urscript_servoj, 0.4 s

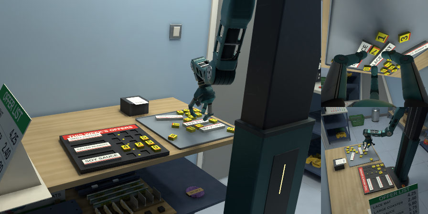R joints 22 10 82 -17 -111 -25, 409 -170 868, 28 -13 -95, 96 5 27, 41, tips 0 -29 153, 25 14 152, -25 15 152. Torso joints 827. Base. Camera -674 781 1377, 79 -52 -32, -54 -84 5
servoj([0.3876, 0.1828, 1.4251, -0.3012, -1.9367, -0.4301])
rq_move(184)
set_thumb([0.000, -0.029, 0.153])
set_index([0.025, 0.014, 0.152])
set_middle([-0.025, 0.015, 0.152])
set_torso([0.827])
set_base([0.000, 0.000, 0.0000])

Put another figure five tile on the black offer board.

servoj([0.6092, 0.3083, 1.1425, -0.5850, -1.7374, -0.9906])
set_index([0.024, 0.014, 0.152])
set_middle([-0.025, 0.015, 0.153])
set_base([0.000, 0.000, 0.0005])
